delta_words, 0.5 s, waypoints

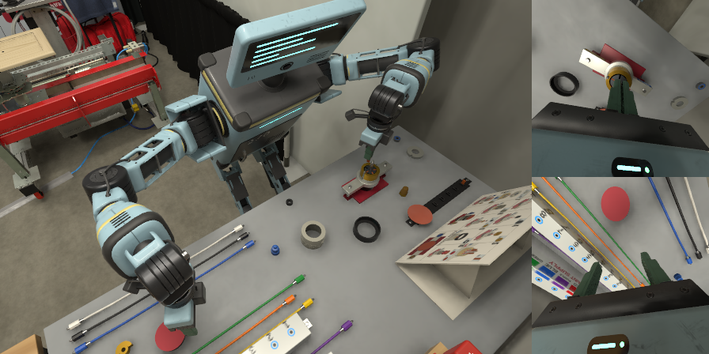R -185 703 215, 0 100 0, -15 0 99, 70. L 300 737 699, -1 100 0, 62 0 78, 2. Base. Camera 884, -3 77 64, 100 4 0

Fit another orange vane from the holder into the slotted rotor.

R left 1 tipaway 0 L down 13 tipaway 0 close 2 B500500500
